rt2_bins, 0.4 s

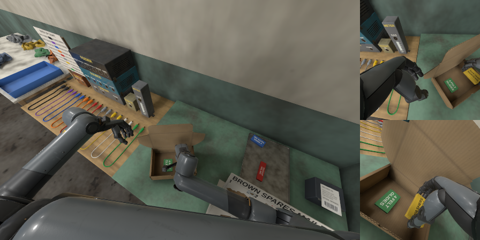R 386 42 906, -2 -1 -100, 97 24 -2, 65, tips 17 -3 124, 26 79 125, 6 78 124, -15 77 121. L 401 297 1039, -29 -44 -85, -94 -4 34, 38, tips 17 -20 123, 26 -74 125, 6 -74 124, -15 -74 121. Base. Camera 124 10 1590, 60 7 -80, 12 -99 0

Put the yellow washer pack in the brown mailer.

0 128 137 62 130 126 118 120 128 128 128 128 128 128 128 128 128 128 128 128 128 128 128 128 128 128 153 128 128 128 128 128 128 128 128 128 128 128 128 128 128 128
